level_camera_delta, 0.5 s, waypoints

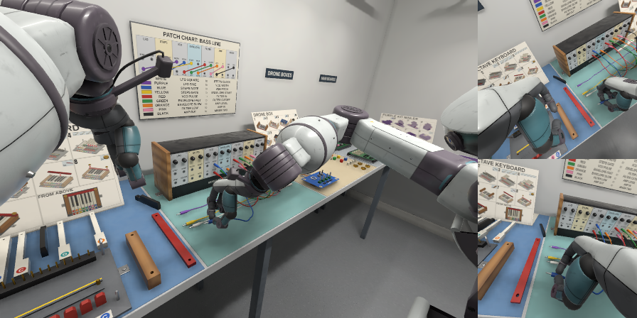R -41 384 488, -30 94 -17, -45 2 89, 0, tips 24 45 133, 28 69 136, 9 55 83. L -180 211 365, 26 96 -9, 52 -22 -83, 8, tips 24 -38 133, 26 -79 136, 8 -54 93. Base. Camera 450, 3 36 93, 100 -7 0

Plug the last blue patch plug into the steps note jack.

R509450572512562500501t501508496i502492496m500501498 L500500500500500500499t500500500i500500500m500500500 B500500500
